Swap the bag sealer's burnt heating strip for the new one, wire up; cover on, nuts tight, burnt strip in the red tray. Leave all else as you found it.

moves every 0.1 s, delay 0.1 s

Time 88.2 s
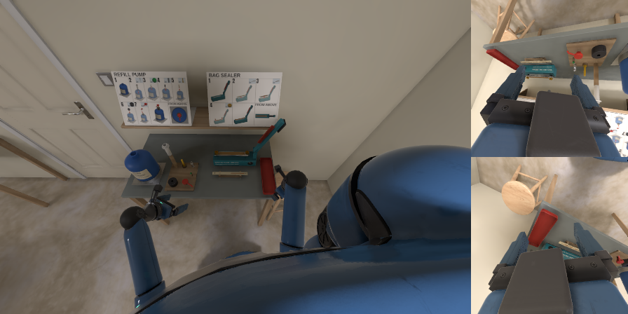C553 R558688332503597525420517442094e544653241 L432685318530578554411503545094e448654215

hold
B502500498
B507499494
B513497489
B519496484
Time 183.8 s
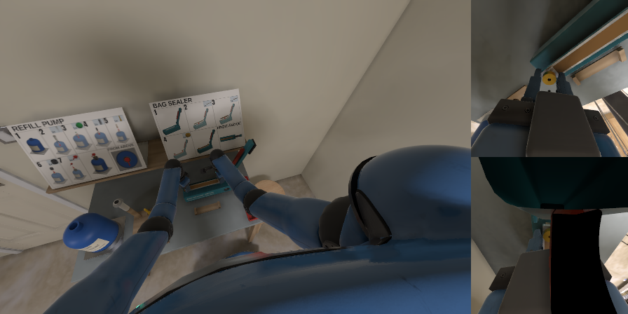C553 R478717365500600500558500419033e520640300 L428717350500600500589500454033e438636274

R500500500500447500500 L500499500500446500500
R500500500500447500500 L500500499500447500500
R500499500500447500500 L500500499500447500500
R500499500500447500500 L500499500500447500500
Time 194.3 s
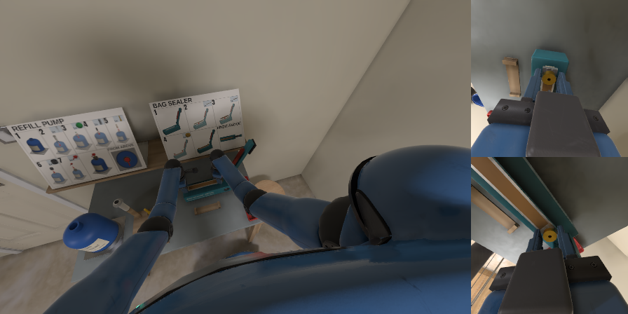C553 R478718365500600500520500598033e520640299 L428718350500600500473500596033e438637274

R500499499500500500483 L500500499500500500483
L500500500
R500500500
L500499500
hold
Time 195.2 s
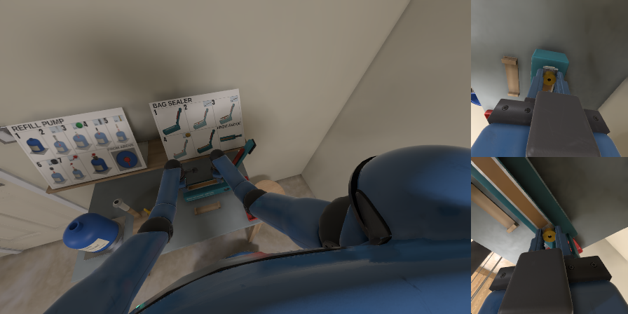C553 R478717365500600500521500598025e520640299 L428718350500600500474500597026e438637274

R500500499500552500500 L500499500500552500500
R500500499500553500500 L500499500500553500500
R500500499500553500500 L500499500500553500500
R500500499500553500500 L500499500500553500500
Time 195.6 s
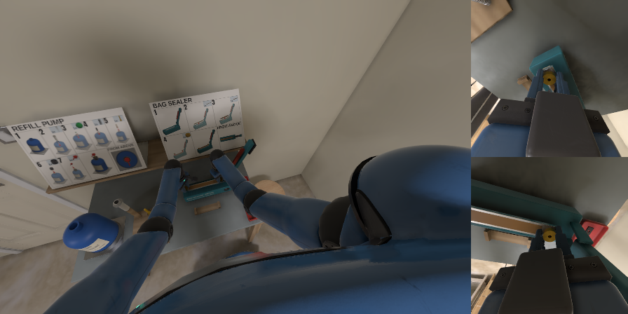C553 R478718365500600500581500559025e520640299 L428718350500600500545500589026e438637274

R500500499500553500500 L500499500500553500500
R500500499500554500500 L500499500500554500500
R500500499500554500500 L500499500500554500500
R500500499500553500500 L500499500500553500500
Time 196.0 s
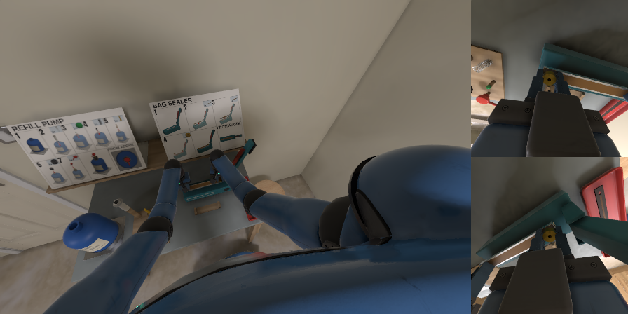C553 R478718365500600500598500480025e520640299 L428718350500600500596500527026e438636274

R500500499500553500500 L500499500500553500500
R500500499500553500500 L500499500500553500500
R500500499500554500500 L500499500500554500500
R500500499500550500514 L500499500501550500515
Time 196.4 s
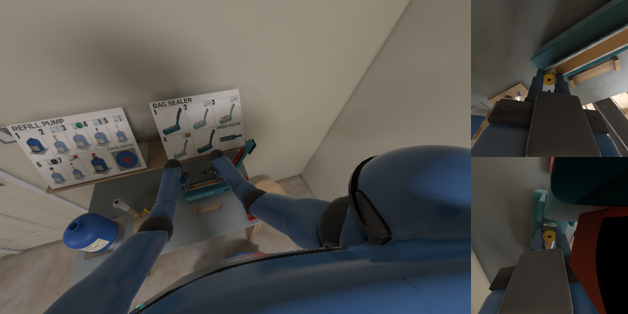C553 R478718365500600500553500415025e520640299 L428718350500600499586500448026e438636275

R500500499500530500508 L500499500501530500507
R500500499500510500500 L500499500500510500500
hold
hold
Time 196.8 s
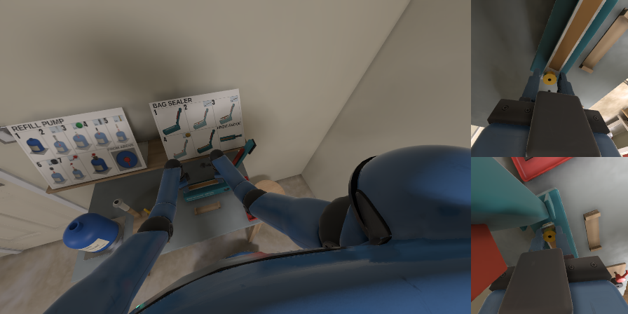C553 R478718365500600500507500400028e520640299 L428717351500600500552500414041e438636274

L500500499
R500499501500496500500 L500500499500496500500
R500499501500477500500 L500500499500477500500
R500499500500457500500 L500500500500457500500
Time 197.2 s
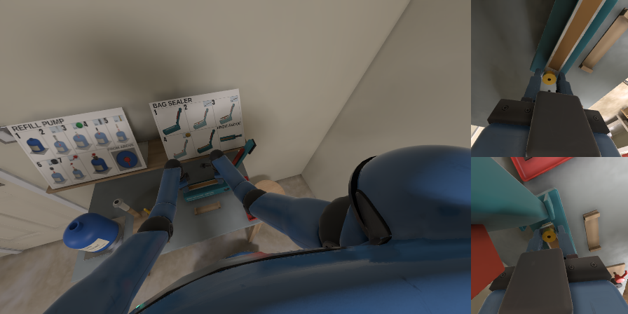C553 R478718365500600500510500400033e520640300 L428718350500600500554500416033e438636274

R501500499500449500500 L500500500500449500500
R501500500500447500500 L500500500500447500500
R500499500500446500500 L500500499500447500500
R500499500500447500500 L500499500500447500500
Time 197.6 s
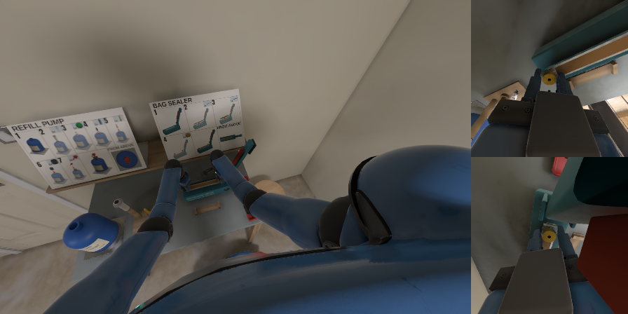C553 R478718365500600500580500440033e520640299 L428718350500600500599500483033e438636274

R500500499500447500500 L500499500500446500500
R500500500499447500500 L500500500500446500500
R500500500499447500500 L500500499500447500500
R500499500500446500500 L500500500500447500500
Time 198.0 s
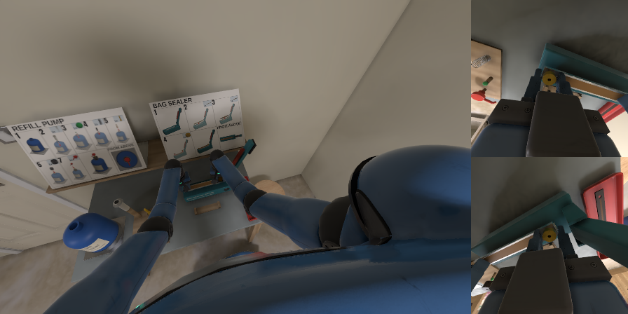C553 R478718365500600500600500508033e520640300 L428718350500600500585500553033e438636274

R500500500500446500500 L500500500500447500500
R500500500500447500500 L501499500500447500500
R500499500500447500500 L500499500500447500500
R500499499500450500500 L500500500500450500500
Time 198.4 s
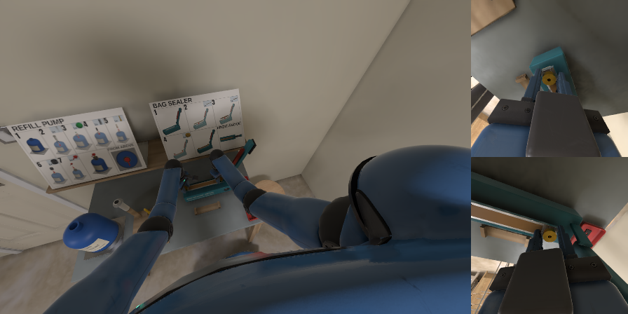C553 R478718365500600500562500578033e520640300 L428718350500600500520500598033e438636275

R500500499500470500500 L500500500501469500500
R500500500500490500500 L500499500501490500500
hold
R500499500500500500483 L500500499500500500483
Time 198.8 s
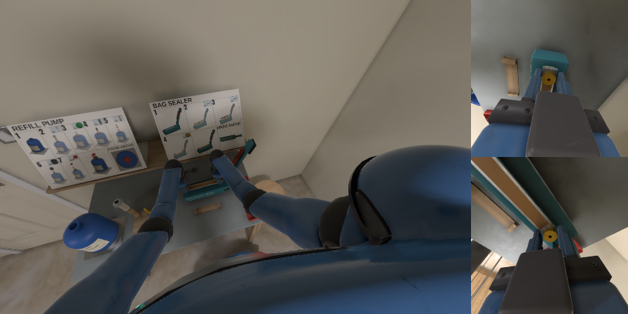C553 R478718365500600500519500598033e520640300 L428718351500600500472500596033e438637274

hold
hold
hold
hold
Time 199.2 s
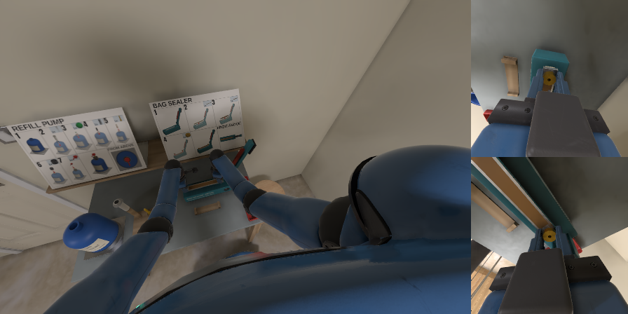C553 R478717365500600500519500598026e520640300 L428718350500600500472500596025e438637274

hold
R500500499500504500500 L500500500500504500500
R500500499500523500500 L500500500500523500500
R500500499500543500500 L500500500500543500500
R500500499500552500500 L500500500500552500500
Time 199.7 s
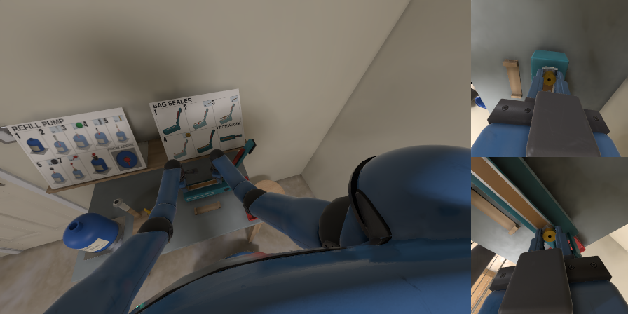C553 R478718365500600500533500594026e520640300 L428718350500600500487500599025e438637274

R500500499500553500500 L500500500500553500500
R500500499500553500500 L500500500500553500500
R500500499500554500500 L500500500500553500500
R500500499500554500500 L500500499500553500500
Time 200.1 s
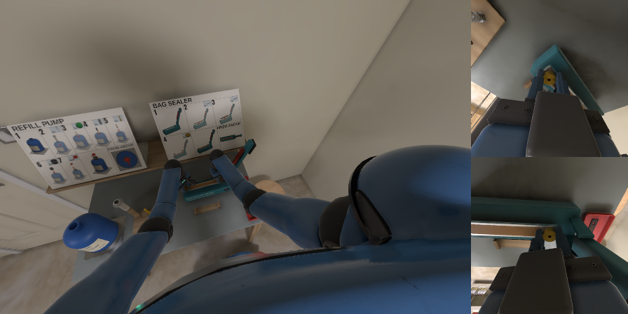C553 R478718365500600500591500541026e520640300 L428718350500600500563500578025e438637274

R500500499500553500500 L500500499500554500500
R500500499500553500500 L500500499500554501500
R500500499500554500500 L500500499500553501500
R500500499500554500500 L500500499500553500500
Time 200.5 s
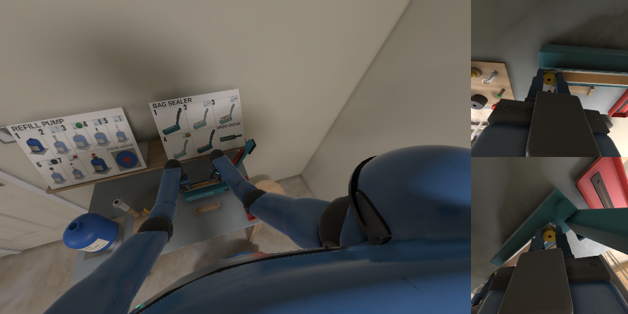C553 R478718365500600500588500452026e520640299 L428718350500600500600500497025e438636274

R500500499500553500500 L500500499500554500500
R500500499500553500500 L500500499500554500500
R500500499500550500500 L500500499500550500500
R501500500500532500500 L500500500500531500500
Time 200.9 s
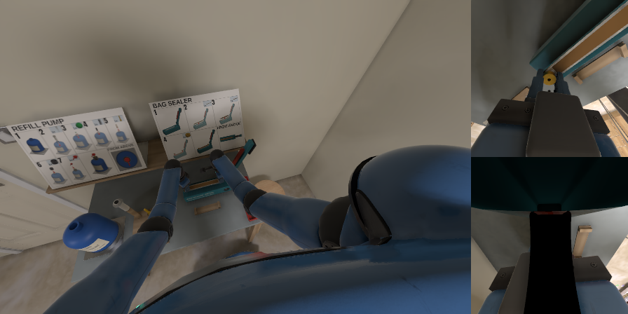C553 R478718365500600500535500406026e520640299 L428718350500600500573500432026e438636274

L500500500500511500500
R501500499
L500500500500502500500
hold
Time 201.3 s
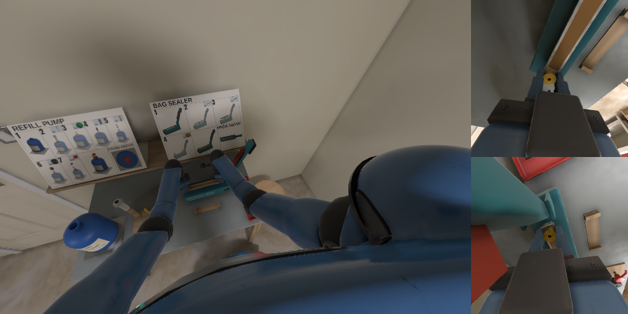C553 R478718365500600500508500400025e520640299 L428718350500600500553500415026e438636274

R501500499500501499519 L500500500500502500519
hold
hold
hold
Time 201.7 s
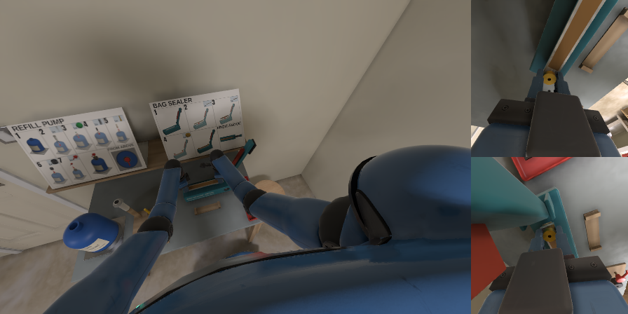C553 R478718365500600500507500400041e520640299 L428718350500600500552500415037e438636275

hold
L500499500
R500498500 L500497499
R501489498500498501500 L500489497501500500500
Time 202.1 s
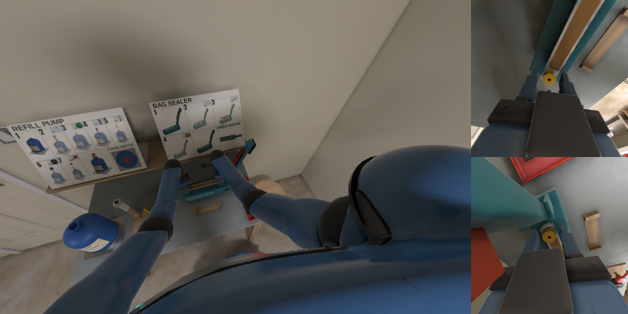C553 R478718365500600500507500400044e520640299 L428718350500600500551500414045e438636275

R503481494501496501500 L501482494502500501500
R508482485505494502500 L502482483505500501500
R514486475507493503526 L502486471508500501526
R518488468509491504500 L502488463509499502500
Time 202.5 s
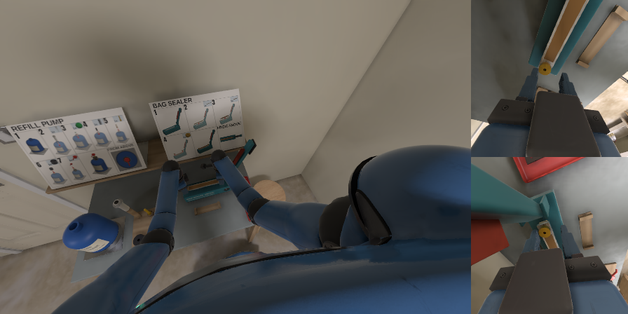C553 R481711360498600505514505401044e524645292 L428711345499600505551505414045e439642265

R519488465510490505500 L503488459510499502500
R520488464510490505500 L504488459511500502500
R520489465510490505500 L503489460511500502500
R517491470508491504500 L502491466509500501500
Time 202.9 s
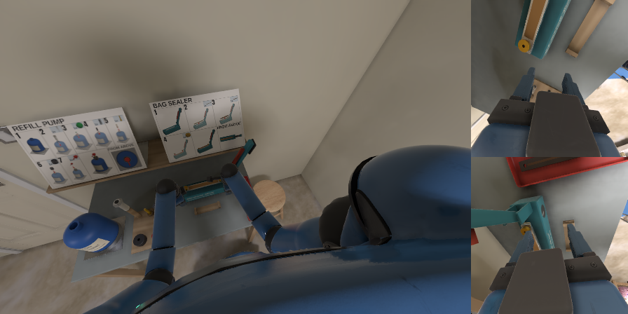C553 R490705344487597521529524407070e542654265 L429705326496597524551522417070e443654233

R512493477506493503500 L502493474507500501500
R507496487504496501500 L501496485504500501500
R503499495
hold
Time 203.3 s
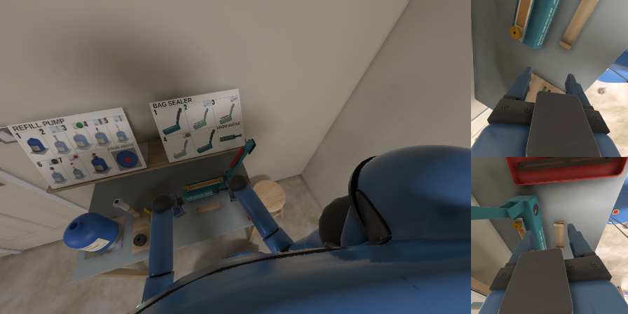C553 R493702337483595526534530411070e547655257 L430703318495595530551529419071e445655223

L499501501500500500500
hold
hold
hold
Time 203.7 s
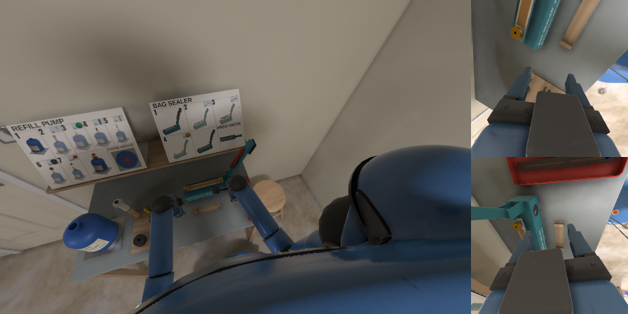C553 R494703337483595526534530411070e548654255 L430703318495595530551529419071e445655221

hold
L500501499
hold
hold
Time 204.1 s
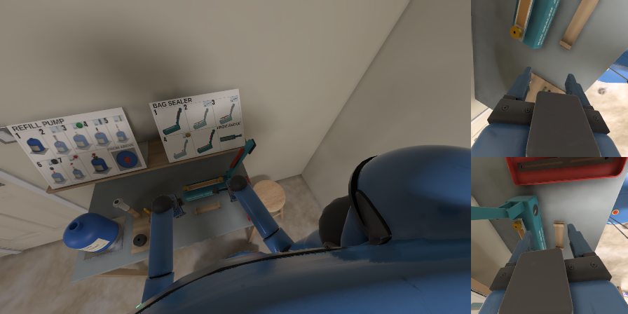C553 R494703337483595526534530411070e548655256 L430703318495595530551529419071e445655221

hold
hold
hold
hold
hold
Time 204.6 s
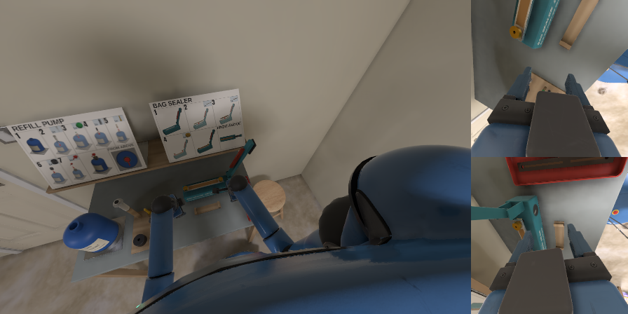C553 R494703337483595526534530411070e548655256 L430703318495595530551529419071e445655222

hold
hold
hold
hold
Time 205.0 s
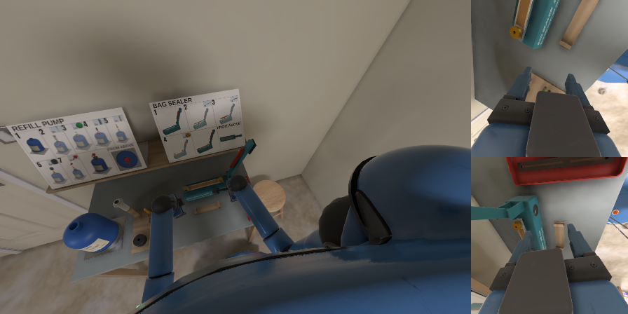C553 R494703337483595526534530411070e548655256 L430703318495595530551529419071e445655221

hold
hold
hold
hold
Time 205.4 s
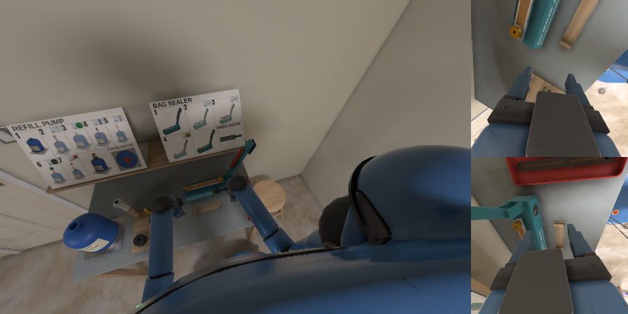C553 R494703337483595526534530411070e548655256 L430703318495595530551529419071e445655222

done
